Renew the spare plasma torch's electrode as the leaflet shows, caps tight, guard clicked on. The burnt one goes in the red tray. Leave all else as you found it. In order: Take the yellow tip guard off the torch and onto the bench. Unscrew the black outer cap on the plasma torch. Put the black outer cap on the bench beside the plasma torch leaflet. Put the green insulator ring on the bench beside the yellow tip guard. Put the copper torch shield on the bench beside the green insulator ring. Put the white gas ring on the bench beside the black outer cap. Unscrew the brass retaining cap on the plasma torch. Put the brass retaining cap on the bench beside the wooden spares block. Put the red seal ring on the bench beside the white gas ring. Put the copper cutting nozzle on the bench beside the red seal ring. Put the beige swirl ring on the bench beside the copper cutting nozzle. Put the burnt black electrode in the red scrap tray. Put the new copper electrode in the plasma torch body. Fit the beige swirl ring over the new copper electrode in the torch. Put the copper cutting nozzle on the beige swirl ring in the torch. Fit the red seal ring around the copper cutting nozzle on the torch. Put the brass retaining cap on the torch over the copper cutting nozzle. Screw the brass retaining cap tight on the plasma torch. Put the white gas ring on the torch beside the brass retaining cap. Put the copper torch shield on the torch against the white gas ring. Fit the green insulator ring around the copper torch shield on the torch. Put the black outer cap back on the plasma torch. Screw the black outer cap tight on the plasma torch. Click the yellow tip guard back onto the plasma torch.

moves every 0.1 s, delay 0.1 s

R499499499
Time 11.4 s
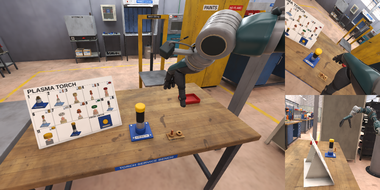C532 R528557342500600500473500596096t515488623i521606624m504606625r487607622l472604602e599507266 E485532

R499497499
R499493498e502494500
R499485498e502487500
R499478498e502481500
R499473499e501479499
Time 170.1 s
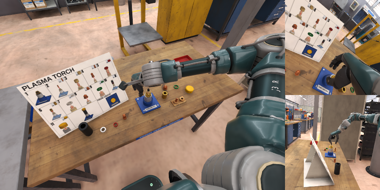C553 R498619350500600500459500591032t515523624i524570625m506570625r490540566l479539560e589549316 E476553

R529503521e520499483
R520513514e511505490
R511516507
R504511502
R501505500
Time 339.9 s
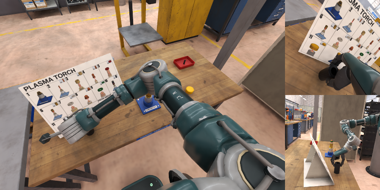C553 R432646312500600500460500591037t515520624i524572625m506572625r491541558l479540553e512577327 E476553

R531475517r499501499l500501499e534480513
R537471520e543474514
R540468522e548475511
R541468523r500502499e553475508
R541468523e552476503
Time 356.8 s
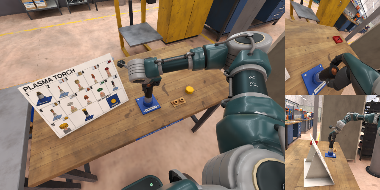C553 R508625357500600500547500588044t515517625i524575626m506576626r490541556l478541551e576553324 E476553

R500499498500449500500t500496500i500505500l500499503
R500500498500445500500t500498500r500499507l501497504
R500501498500444500500l501498504
R499499499500449500500r500500504l500500503
R499499499500455501500r500500502l500501503
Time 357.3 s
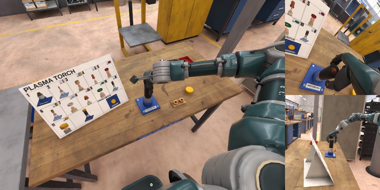C553 R508626357501600500465501594053t515513625i524580626m506581626r490540563l479539556e592552314 E476553

R499499499500460501500t500501500r500500502l500500502
R500499499500464501500
R500498499500467501500
R499499500500468501500l501500501
R499499500500468501500
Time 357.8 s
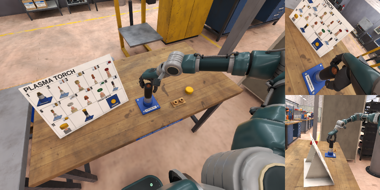C553 R508626357501600500415501552052t515513625i524580626m506581626r490540566l478539559e598551308 E476553

R499499499500467500500
R499499498500466500500
R499499498500463500500
R499500498500456500500e479506519
R499500498500449500500
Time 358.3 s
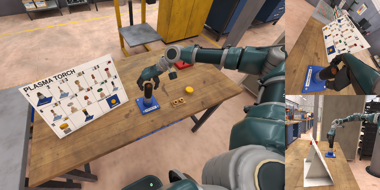C553 R508626357501600500401501485052t515513625i524580626m506581626r490540566l479539560e591553314 E476553

R498499498500445500500e462504528
R499499498499444500500
R499498498500443500500e453502527
R500499498500443499500
R500499498500444499500
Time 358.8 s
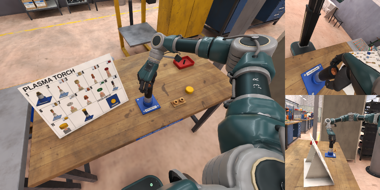C553 R508624357499600500459500409052t515513625i524580626m506581626r490540566l479539560e571554327 E476553

R500500498500444498500e457497516
R500500499501444498500
R500499500501447498500
R501499499500466499500
R501499499501486499500
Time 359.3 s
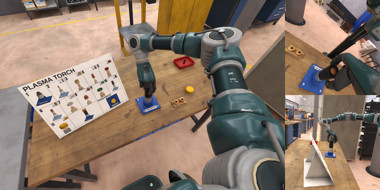C553 R508624356499600499541500409052t515513625i524580626m506581626r490540566l479539560e557553331 E476553

R501499499501497499500
hold
R499500499t500503500i500497500m500497500
Rt500505500i500495500m500495500
Ri500495500m500495500
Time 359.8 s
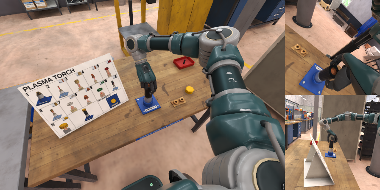C553 R508624357500600500546500411048t515515625i524578626m506578626r490540566l479539560e555553332 E476553

Rt500504500i500494500m500495500
Rt500504500i500494500m500495500
Rt500504500i500494500m500495500
Rt500501499i500498499m500499499
Rt501509498i499495498m500496498r500500499l500500499
Rt502518496i499491498m500493497r500500497l500500497
Rt502522495i499488498m500490497
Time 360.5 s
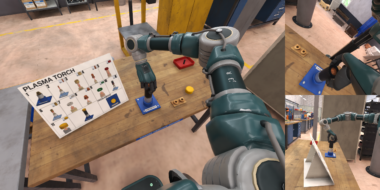C553 R508624357500600500546500411039t515519624i524573625m506573625r490540566l479539559e555553332 E476553

R500499498500502500500r500500497
R500499498500508500500t502521495i498488497m500489497r500500497l501501498
R500499499500517500500l501501498e505500499
R500499499501532500500r500500497l501501498
R499499498501545500500m499490497r500500497l500500498
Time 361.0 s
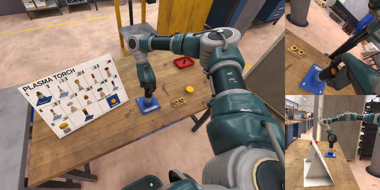C553 R508625357500600500535500406037t514520624i524572625m506572625r490540561l479540555e556553331 E476553

R500500498500552501500
R500500499500554501500r500501497l500500498e537501487
R500499499500554500500
R499499499501554500500e542497480
R500500499501554501500t504521495r500501499l500501499
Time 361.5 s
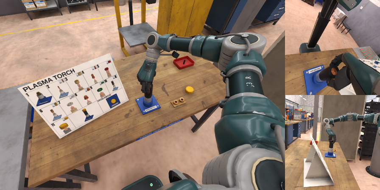C553 R508625357501600500442500418037t514520624i524572625m506572625r490541557l479540552e577554324 E476553

R500500499501554501500
R500500499501554501500
R500500499501553500500t503521495r499501499l500501499
R500500499501546500500
R500500499501539500500
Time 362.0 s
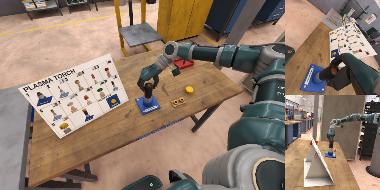C553 R508625357501600500400501499037t515520624i524572625m506572625r490542556l478542551e594553312 E476553

R500500498501534500500
R500500498501533500500
R500500498500532500500e504492495
R500500498500532500500
R500500498500533500500t501521495r500501500
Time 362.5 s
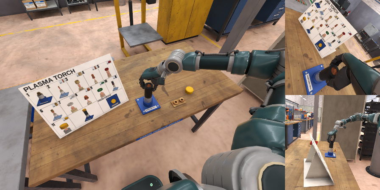C553 R508625357500600500417500555037t516520624i524572625m506572625r490542556l478542551e598550308 E476553

R500500498501536500500
R499499499501539500500e490502510
R499499499501544500500
R499499499500550500500
R499499499500554500500e463501529
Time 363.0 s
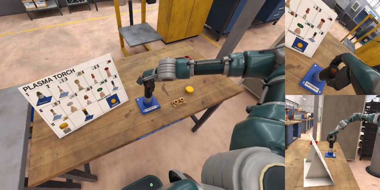C553 R508625357500600500472500596037t515521624i524572625m506572625r490543556l478542551e591551315 E476553

R499499499501554500500
R499498499501554500500e457501527
R500498499500553500500
R500498499500539499500
R499498499500519499500
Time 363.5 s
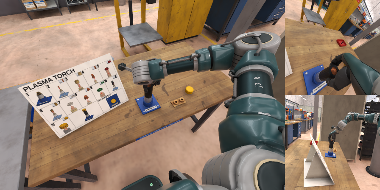C553 R508625357499600500560500580037t514520624i524572625m506572625r490543556l478542551e571554327 E476553

hold
hold
R500499499500499500500t502519496i499489498m501491498
R500499499500498500500t501509499i499495499m500496499
R500499498500496500500t500499500i500501500m499500500
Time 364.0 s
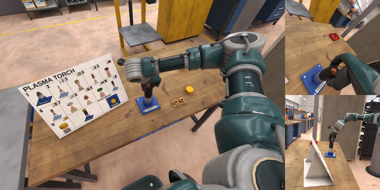C553 R508625357500600500567500575037t514520624i524572625m506572625r490543556l478542551e570554327 E476553

R499499499500492500500m499501500
R499499499500479500500t499499500i500502500m500502500e515496492
R500499498500466499500t499499500i500502500m501503500
R501500498500454499500t499497500i500504500m500504500
R501501498500447500500t500495500i500506500m500505500r500500503l501498503
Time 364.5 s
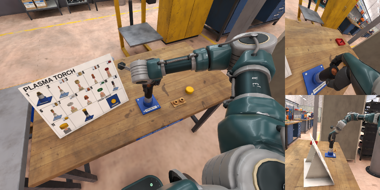C553 R508625357500600500536500593043t514517624i524575625m506575625r490543556l478542551e581553322 E476553

R500500498500444500500t501496500m500504500r500499504l500499503
R500499498500445500500m501503500r500498507l500499504
R499499498500450500500r500499504l500499502
R499500499500456501500r500501503l501497504
R499500499499461501500r500500502l501498503
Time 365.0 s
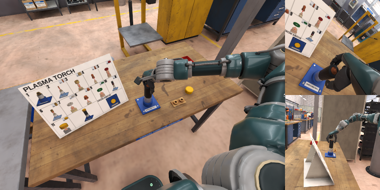C553 R508625357501600500454501589052t515513624i524580625m506580625r490541562l478541555e595552311 E476553

R500499499500465501500r500500502l501499503
R500499499500467501500
R500499499500469501500r500500501
R499500499500468500500r500499501l500501501
R499500498500467500500
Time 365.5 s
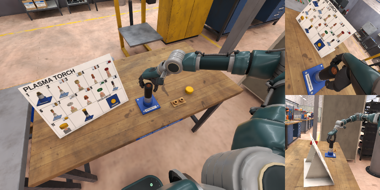C553 R508625357500600500410500544052t515513624i524580625m506580625r490541565l479538558e598551308 E476553

R499499498500465500500r500499501
R499499498500462500500
R498499498500455500500e476502522
R499499498499449500500
R498498499500445500500e461501528
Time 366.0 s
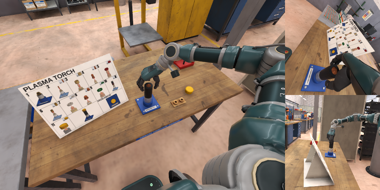C553 R508625357500600501404501471052t515513624i524580625m506580625r490540566l479539559e587554317 E476553

R499500498499444500500
R499499498500444500500
R500499498500444499500e455501521
R500499498500444499500
R500499499500444498500e458496514
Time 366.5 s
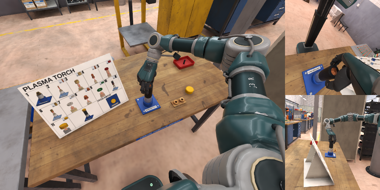C553 R508625356499600500471500404052t515513624i524580625m506580625r490540566l479539559e566554329 E476553

R500500499501443498500
R500499499501450498500
R501499499500470499500
hold
R501500499501498499500
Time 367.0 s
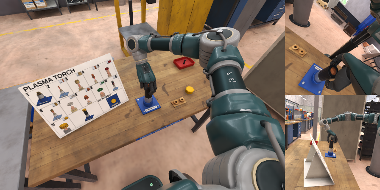C553 R509625357499600499546500411052t515513624i524580625m506580625r490540566l479539559e556553332 E476553

Re497497501
R499499499
hold
Rt500504500i500496500m500496500
Rt500505500i500495500m500495500
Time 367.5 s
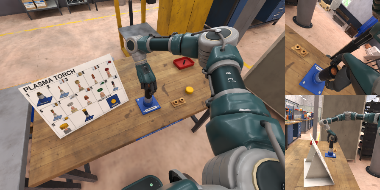C553 R508625357500600500546500411052t515513624i524580625m506580625r490540566l479539559e555553332 E476553

Rt500505500i500495500m500495500
Rt500504500i500495500m500495500
Rt500504500i500495500m500495500
Rt500504500i500495500m500495500
Rt500504499i500498499m500498499
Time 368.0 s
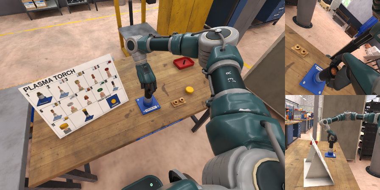C553 R508625357500600500546500411040t515518625i524573625m506573626r490540566l479539559e555553332 E476553

Rt501513498i499495499m500495498r500500498l500500498
Rt502521495i499491498m500491497r500500497
Rt502521495m500490497l501500497
R499499498500503500500t502522495i499489498m500488497r500500497
R499499498500510500500r500500497l501501498
R500500498500520500500i498489498l501501498
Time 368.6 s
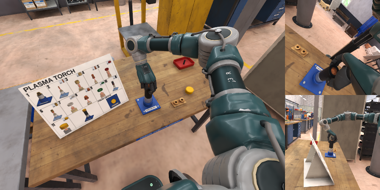C553 R508625357500600500545500411037t515521624i524572625m507573625r490540563l479539556e555553332 E476553

R500500498501535500500r500500497l500500498e517504496
R500500498501547500500l500500498
R500500498500552501500e534503489
R500500499500553501500r500501498l500501498
R499500499500554501500
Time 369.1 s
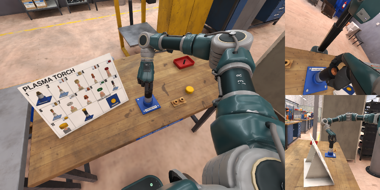C553 R508625357500600500473500404037t515520624i524572625m507572625r490540559l479540553e569554327 E476553

R499500499501554500500e543500479
R500500499501554500500r500501499l500501499
R500500499501554500500e541494474
R500501499501554501500
R500500499501551501500r499501499
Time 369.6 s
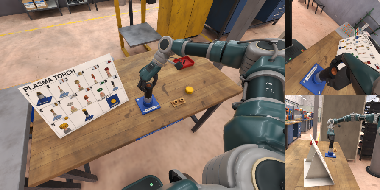C553 R508626357501600500406501467037t515520624i524572625m507572625r490541557l478542551e589553316 E476553

R500500499501544500500
R500501499501538500500
R500501499501534500500e509488490
R500500499501532500500
R500500499500532499500e504499496
